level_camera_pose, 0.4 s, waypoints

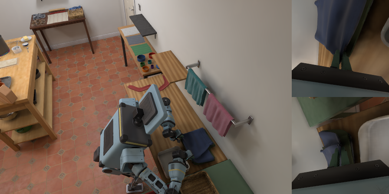R 323 1510 694, 65 73 21, -69 69 -24, 7. L 263 1519 901, 67 71 24, -66 71 -24, 8. Base. Camera 2349, -3 73 68, 100 4 0
R581878424565573521431569476007 L566880475567571524434571476008 B500500500

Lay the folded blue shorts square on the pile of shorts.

R580880423564574521430567476000 L565882475566571524433570476005
